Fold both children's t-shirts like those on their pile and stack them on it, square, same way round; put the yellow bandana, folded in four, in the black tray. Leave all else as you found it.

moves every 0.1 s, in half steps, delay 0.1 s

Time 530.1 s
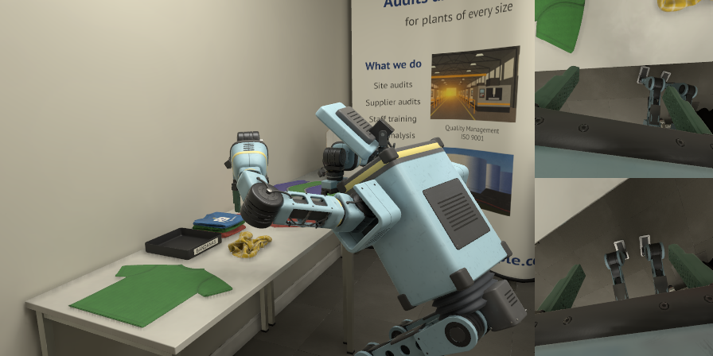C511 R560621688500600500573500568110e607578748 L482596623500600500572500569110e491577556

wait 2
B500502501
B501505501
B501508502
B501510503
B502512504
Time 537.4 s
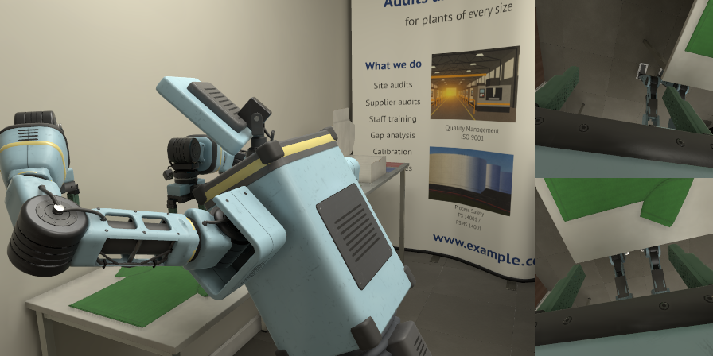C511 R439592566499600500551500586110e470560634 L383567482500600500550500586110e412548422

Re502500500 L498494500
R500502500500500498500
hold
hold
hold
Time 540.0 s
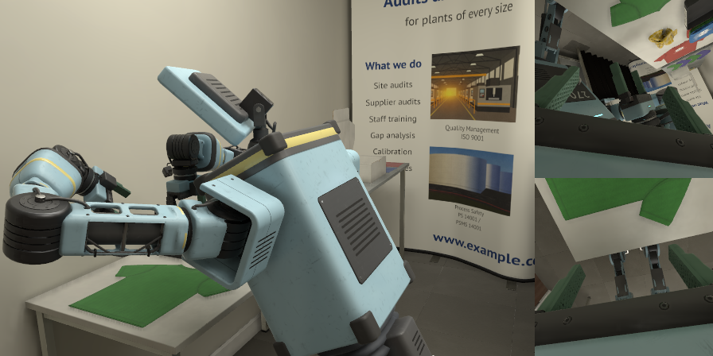C511 R439591566500600500551500586110e470560633 L410570543555557561458456579110e400552437

L520478586497456417500
L510480584492454412500
L497486580487456407500
L486494577482456404500
L479504570478456400500
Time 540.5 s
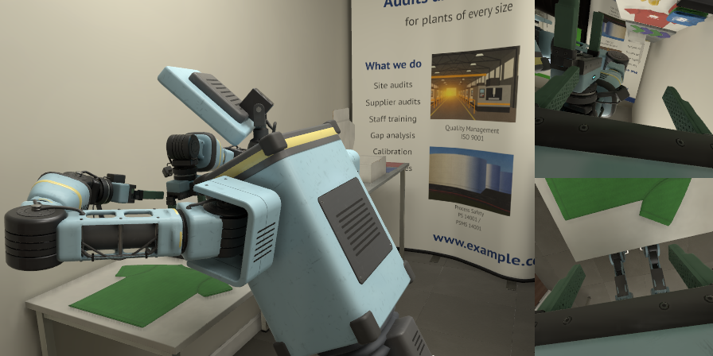C511 R439591566500600500551500586110e470560633 L413565565555516582416516552110e395560446

L475512557473456399500
L473522545471458395500
L473536535468458394500
L474552529465460396500
L473564521466460402500
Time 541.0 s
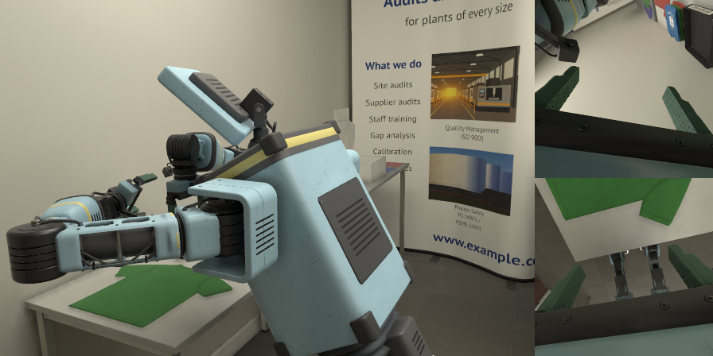C511 R439591566500600500551500586110e470560633 L406571579524501597459591509110e393567449

L466566516468456414500
L455558511469456434500
L447546509470456452500
L446542505470458464500e493500521
L455546495469460469500e495506519
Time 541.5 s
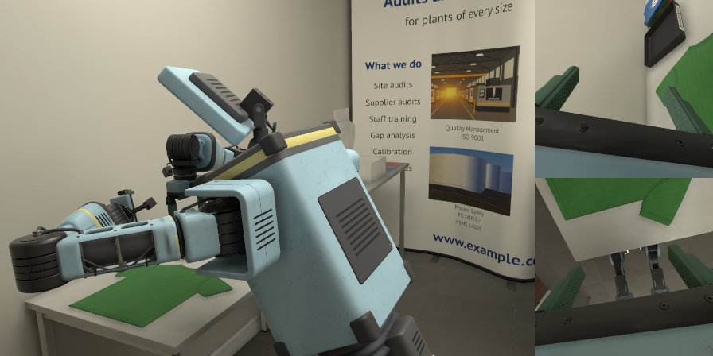C511 R439591566500600500552500586110e470560633 L395586582491523597526594480110e392571454

L466554487467464469500e495506519
L476552480465468469500e495500521
L487556472463470470500e495502521
L497552466461472474500e495500521
L506552461461476474500e496500523
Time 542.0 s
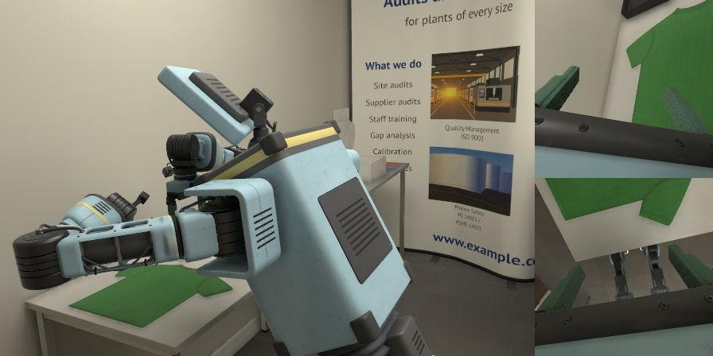C511 R439591566500600500551500586110e470560633 L388600577475557578560573466110e391572459

L514544459462480476500e496502523
L519540454462484476500e497504519
L525534453462486478500e497502519
L526530451464488479500e499502516
L529524453465492483500e499504516
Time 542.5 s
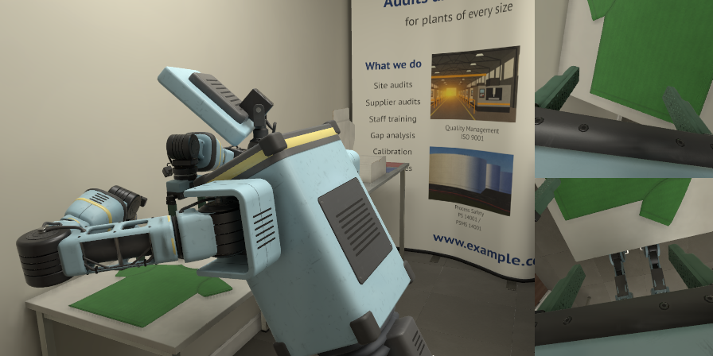C511 R439591566500600500552500586110e470560633 L393611565480585549579544457110e390573464

L529518453467494483500e499500516
L529514455469494485500e498500514
L527508457471496486500e498500514
L526504459474498488500e498502514
L522502462474500490500e498502512
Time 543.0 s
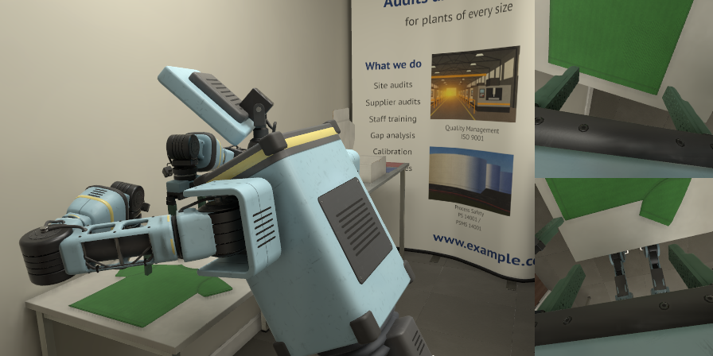C511 R439591566500600500551500586110e470560633 L401615553491597522586519453110e390573467

L519498467478500491500e500500510
L516496471481500493500e499500508
L514498475483500495500e499502508
L511498480487502496500
L510498484491502495500
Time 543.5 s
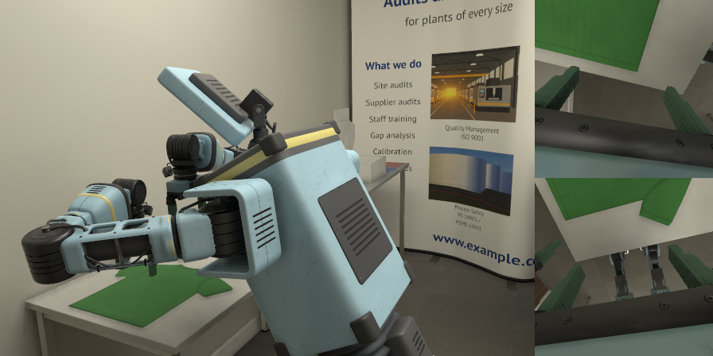C511 R439591566500600500551500586110e470560633 L405615545498600504587504451110e390573469

L506498489493500497500
L503498493496500499500
hold
hold
R503500504500496500460e505494505 L500504500500500500460
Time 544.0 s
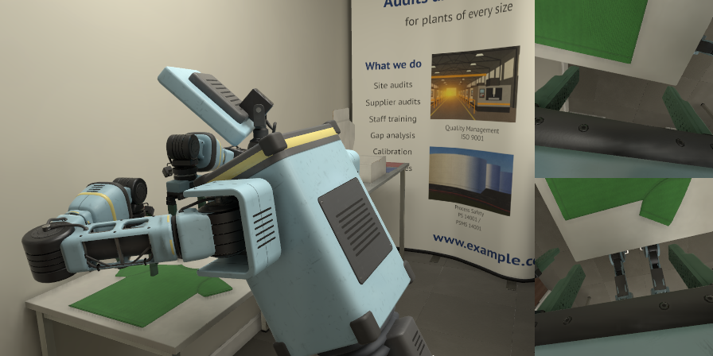C511 R439591566500600500551500586110e470560633 L406614543500600500587500450110e390573469

R505500507500490500460e510486511 L500506500500500500460
R508502511500486500460e515480516 L500508500500500500460
R510502515500482500460e519472519 L500510500500500500460
R513504518500476500462e524474524 L500512500500500500460
R516506522500474500500e526474524 L500514500500500500467
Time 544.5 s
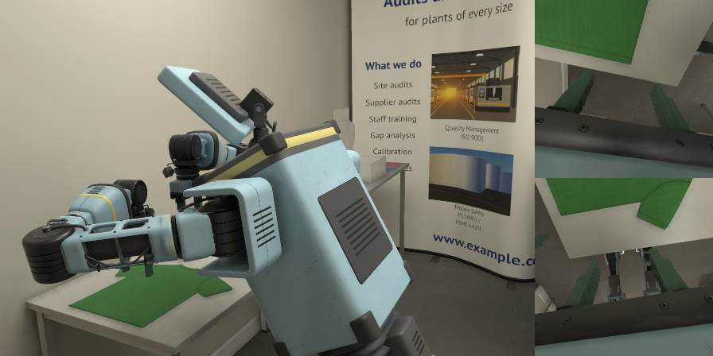C511 R441591569500600500541500591050e474554638 L406616543500600500587500450060e390574469

R518512523500470500500e529478526 L500516502
R518516525500466500500 L500518500
R518518523500464500500 L500518500
R516522524500466500500 L500520500
R516524522500466500500 L500520500
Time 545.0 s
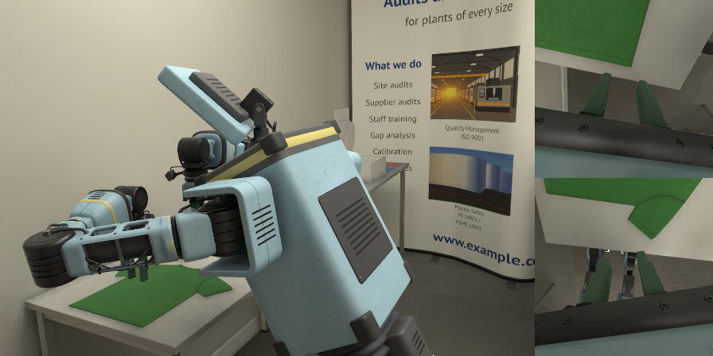C511 R446595575500600500511500599033e480555644 L406621543500600500587500450034e390576469

R516526522500464500500 L500520500
R513530520500464498500 L502518500
R513532520500466500500 L500518500
R513534518500466500500 L500518500
R513536516500466500500 L500520500
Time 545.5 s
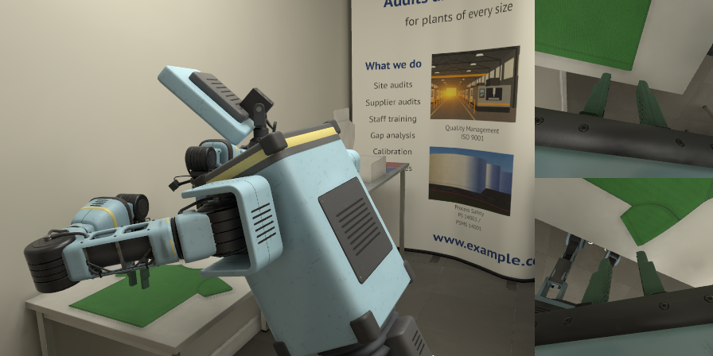C511 R450603581500600500479500598033e485562649 L406626543500600500587500450034e391579469

R511540516500466500500 L500520500
R511542516500464500500 L500520500
R510542515500464500500e518520513 L500518500
R510544513500464500500 L502518500
R508544513500466500500 L500518500
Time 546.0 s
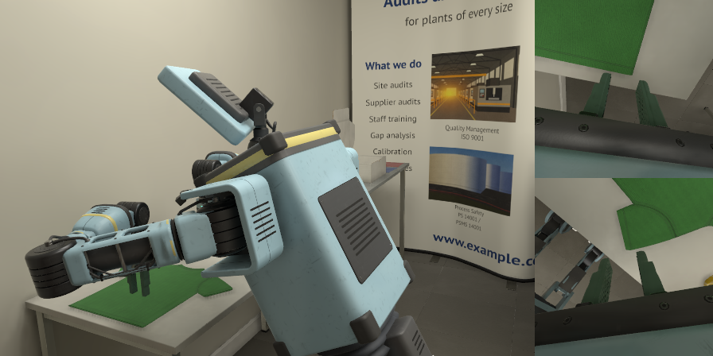C511 R453614585500600500448500586033e490569653 L406631543500600500587500450034e391582468

R506544511500466500500 L500518500
R506546511500466500500 L500518500
R506548511500466500500 L500518500
R506550509500468500500 L500518500
R503550506500474500500 L500516500
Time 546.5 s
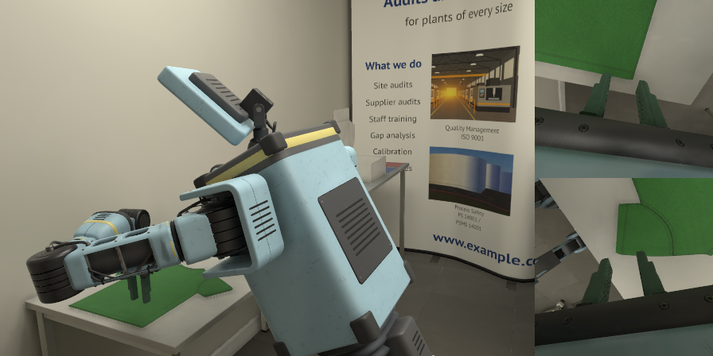C511 R454627588500600500424500565033e494576655 L406636543500600500587500450034e392584468

R503548504500480500500 L500514500
R503544504500482502500 L500512500
R503538504500486500500 L500508500
R500526502500490500500 L500506500
R500514500
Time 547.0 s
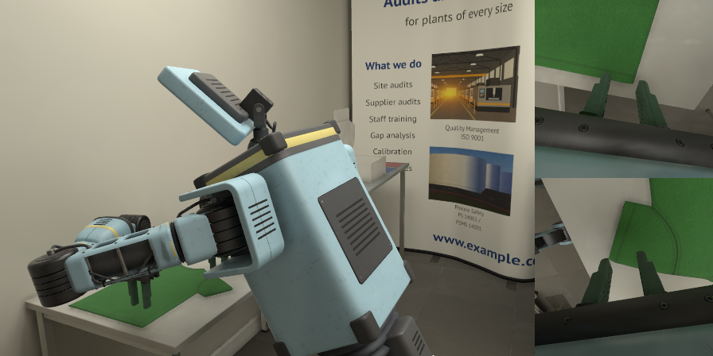C511 R455638590500600500414500551033e496582655 L406639543500600500587500450034e392586468

hold
hold
hold
R498506500 L500506500
R498514500 L500514500
R500522500e500504500 L500522500
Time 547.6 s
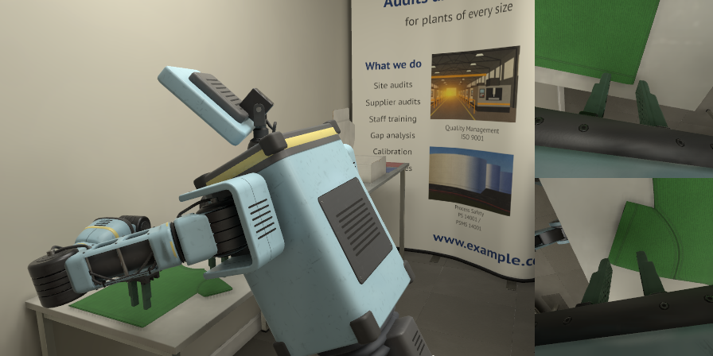C511 R455640590500600500413500550033e496583655 L406641543500600500587500450034e392586468

R502526500 L500526500
R500526500 L502528500
R500526500 L502526500
R500524500 L500522500
R500518500 L498518500
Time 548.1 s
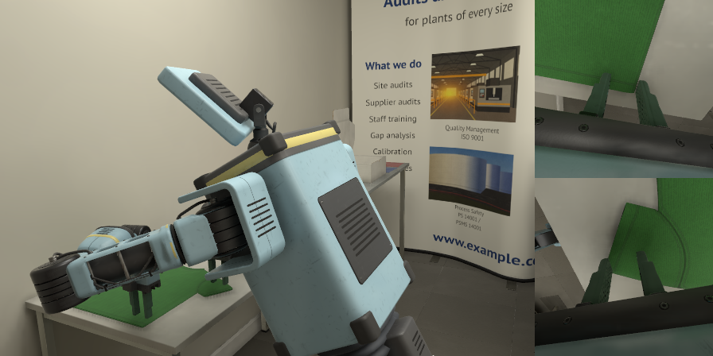C511 R455647590500600500413500550033e496586654 L407647543500600500587500450034e393590468

L500510500
hold
R500500500
L500500500
hold
R500504500 L500504500
R500506500 L500506500
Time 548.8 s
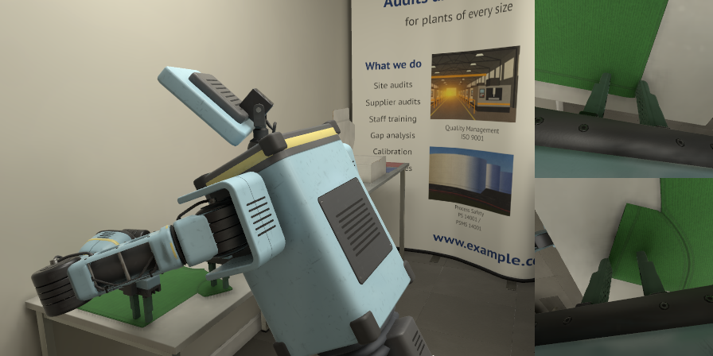C511 R455649590500600500413500550033e497587654 L406649543500600500587500450034e393590468

hold
hold
hold
R500502500 L500502500
R500506500 L500506500
hold
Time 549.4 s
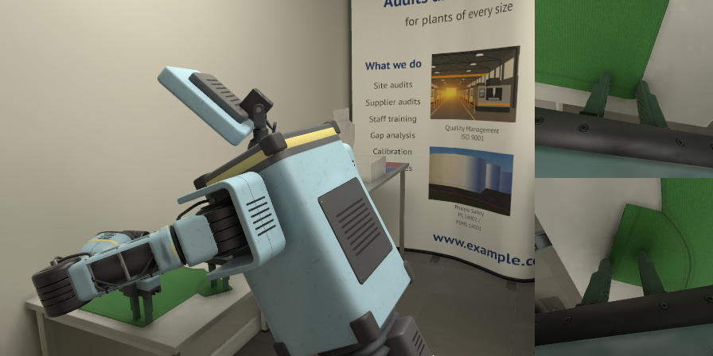C511 R455650590500600500413500550033e497587654 L406650543500600500587500450034e393591468

hold
hold
R500502500 L500502500
R500504500 L500506500
R500504500
hold
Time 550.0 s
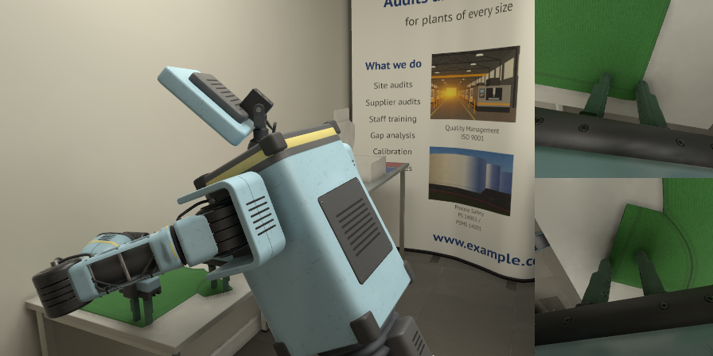C511 R455651590500600500413500550033e497588654 L406651543500600500587500450034e393591468

hold
R500502500
R500504500
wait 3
R498500500500500500497 L500504500500500498497
hold
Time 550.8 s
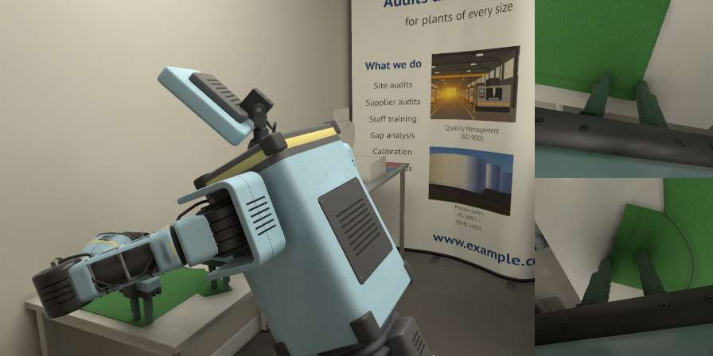C511 R455651590500600500413500550033e497588654 L406651543500600500587500450034e393591468

R500500500500500500497 L500504500498500500497
hold
R500502500500500500497 L502504498500500498497
hold
R500500500500500500497 L502504498500500498497
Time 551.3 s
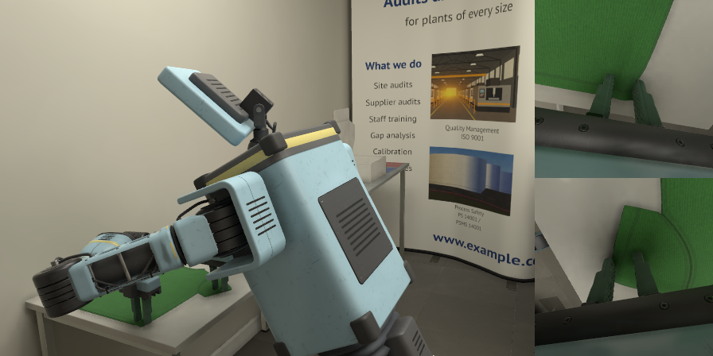C511 R455652590500600500413500550025e497588654 L406651543500600500587500450025e393591468

hold
R500500500500500500497 L500504500498500500497
hold
R500502500500500500497 L502504498500500500497
hold
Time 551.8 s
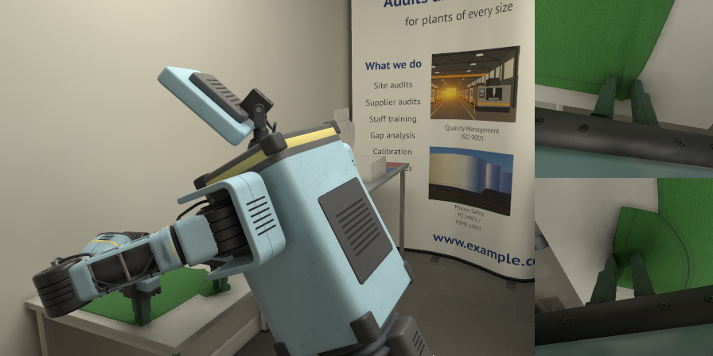C511 R455651589500600500413500550016e497588654 L406651543499600500587500450017e393591468

R500500500500500500497 L502504500500500498497
hold
R498502500500500500497 L500504500500500498497
hold
R500500500500500500497 L502504498500500500497
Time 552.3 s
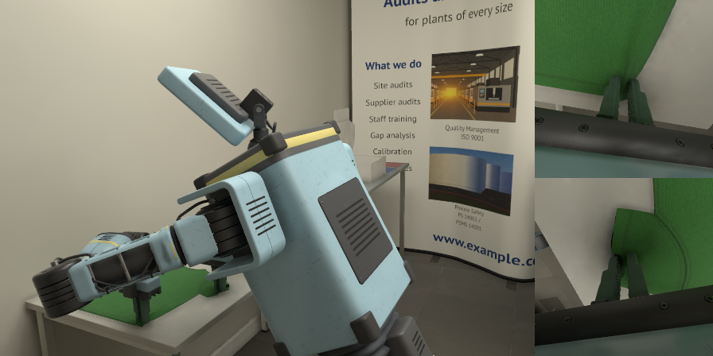C511 R455652589500600500413500550010e497588654 L406651543500600500587500450011e393591468

hold
R500502500500500500497 L500504498498500500497
hold
hold
hold
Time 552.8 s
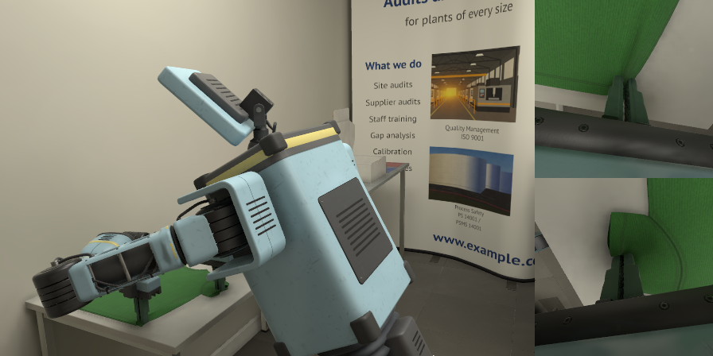C511 R455651589500600500413500550004e497588654 L406651543500600500587500450004e393591468

hold
R500500500500500500507 L500504500500500500507
hold
R500502500500500500507
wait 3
R498496502 L500502498500500498500
R496492503500500498500
R496486503 L500498500497500496500
